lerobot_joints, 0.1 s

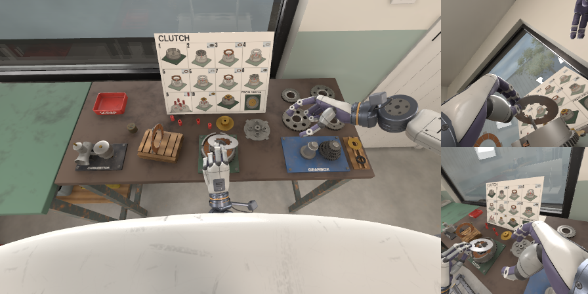R joints 20 75 -44 108 128 -32 -8, 455 -240 201, -19 74 -64, 97 25 0, 65, tips 15 7 125, 24 87 126, 6 87 126, -10 40 66, -21 39 60. L joints -9 4 -51 80 46 73 -59, 417 -3 118, 99 11 -13, -14 1 -99, 0, tips 15 -40 123, 24 -52 124, 7 -54 125, -10 -43 56, -22 -42 51. Torso joints 849. Base. Head -1 62. Camera 115 -2 692, 47 -1 -88, -2 -100 0
{"right_j1.pos": 20.4, "right_j2.pos": 75.4, "right_j3.pos": -43.7, "right_j4.pos": 107.7, "right_j5.pos": 127.5, "right_j6.pos": -32.0, "right_j7.pos": -8.0, "right_grip.pos": 68, "right_thumb_x.pos": 14.8, "right_thumb_y.pos": 6.8, "right_thumb_z.pos": 124.7, "right_index_x.pos": 24.0, "right_index_y.pos": 86.8, "right_index_z.pos": 125.6, "right_middle_x.pos": 5.9, "right_middle_y.pos": 87.1, "right_middle_z.pos": 125.6, "right_ring_x.pos": -9.6, "right_ring_y.pos": 40.2, "right_ring_z.pos": 66.1, "right_little_x.pos": -21.5, "right_little_y.pos": 38.9, "right_little_z.pos": 59.7, "left_j1.pos": -8.7, "left_j2.pos": 3.6, "left_j3.pos": -51.3, "left_j4.pos": 79.8, "left_j5.pos": 45.6, "left_j6.pos": 73.4, "left_j7.pos": -58.8, "left_grip.pos": 0, "left_thumb_x.pos": 14.9, "left_thumb_y.pos": -40.0, "left_thumb_z.pos": 123.5, "left_index_x.pos": 23.5, "left_index_y.pos": -52.2, "left_index_z.pos": 124.4, "left_middle_x.pos": 6.7, "left_middle_y.pos": -53.8, "left_middle_z.pos": 125.4, "left_ring_x.pos": -10.0, "left_ring_y.pos": -42.8, "left_ring_z.pos": 56.1, "left_little_x.pos": -21.9, "left_little_y.pos": -41.7, "left_little_z.pos": 50.6, "t1.pos": 849.2, "forward.pos": 0.0, "left.pos": 0.0, "turn_left.pos": 0.0, "pan.pos": -1.4, "tilt.pos": 61.8}

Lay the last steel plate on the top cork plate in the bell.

{"right_j1.pos": 20.4, "right_j2.pos": 75.4, "right_j3.pos": -43.7, "right_j4.pos": 107.7, "right_j5.pos": 127.5, "right_j6.pos": -32.0, "right_j7.pos": -8.0, "right_grip.pos": 68, "right_thumb_x.pos": 14.8, "right_thumb_y.pos": 6.7, "right_thumb_z.pos": 124.7, "right_index_x.pos": 24.0, "right_index_y.pos": 86.9, "right_index_z.pos": 125.6, "right_middle_x.pos": 5.9, "right_middle_y.pos": 87.7, "right_middle_z.pos": 125.9, "right_ring_x.pos": -9.7, "right_ring_y.pos": 40.2, "right_ring_z.pos": 65.8, "right_little_x.pos": -21.3, "right_little_y.pos": 38.9, "right_little_z.pos": 59.8, "left_j1.pos": -8.5, "left_j2.pos": 0.2, "left_j3.pos": -50.2, "left_j4.pos": 76.0, "left_j5.pos": 44.1, "left_j6.pos": 77.3, "left_j7.pos": -61.4, "left_grip.pos": 0, "left_thumb_x.pos": 17.2, "left_thumb_y.pos": -50.8, "left_thumb_z.pos": 119.1, "left_index_x.pos": 22.5, "left_index_y.pos": -47.2, "left_index_z.pos": 123.4, "left_middle_x.pos": 5.7, "left_middle_y.pos": -45.9, "left_middle_z.pos": 121.4, "left_ring_x.pos": -10.1, "left_ring_y.pos": -43.1, "left_ring_z.pos": 56.1, "left_little_x.pos": -21.2, "left_little_y.pos": -40.9, "left_little_z.pos": 51.3, "t1.pos": 849.3, "forward.pos": 0.0, "left.pos": 0.0, "turn_left.pos": 0.0, "pan.pos": -1.4, "tilt.pos": 61.7}
